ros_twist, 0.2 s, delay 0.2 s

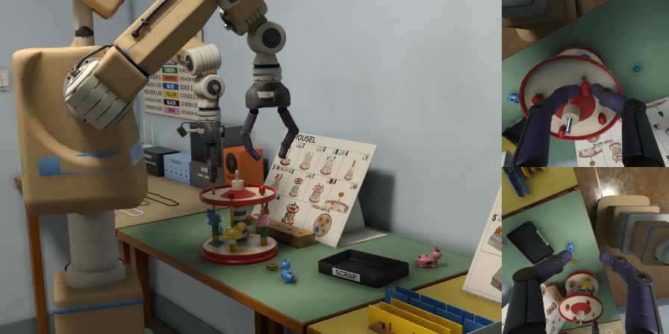R 371 -109 1111, 0 0 -100, -100 4 0, 37, tips 0 -27 145, 0 27 146. L 331 296 990, 0 1 -100, 6 100 1, 11, tips 0 15 146, 0 -13 146. Base. Camera -39 -1503 1356, 25 95 -18, 96 -26 -3

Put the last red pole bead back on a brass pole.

right_twist: {linear: {x: 0.000, y: 0.000, z: 0.000}, angular: {x: 0.00, y: 0.00, z: 0.00}}
right_gripper: {position: 0.038}
right_thumb: {thumb_x: 0.000, thumb_y: 0.000, thumb_z: 0.000}
right_index: {index_x: 0.000, index_y: 0.000, index_z: 0.000}
left_twist: {linear: {x: -0.001, y: -0.004, z: -0.003}, angular: {x: 0.01, y: 0.01, z: -0.04}}
left_gripper: {position: 0.000}
left_thumb: {thumb_x: 0.000, thumb_y: 0.000, thumb_z: 0.000}
left_index: {index_x: 0.000, index_y: 0.000, index_z: 0.000}
cmd_vel: {linear: {x: 0.000, y: 0.000}, angular: {z: 0.00}}
